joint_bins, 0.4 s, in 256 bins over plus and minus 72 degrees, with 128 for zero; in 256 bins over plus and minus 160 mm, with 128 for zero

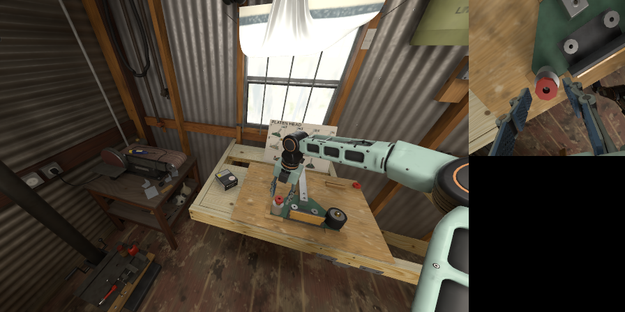R joints 17 56 72 94 -56 72 -110, 495 251 139, 1 2 -100, -6 -100 -2, 57. Torso joints 413. Base. Camera -5 182 688, 69 43 -58, 53 -85 0

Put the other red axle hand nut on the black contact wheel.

138 124 128 128 118 122 121 129 128 128 128 128
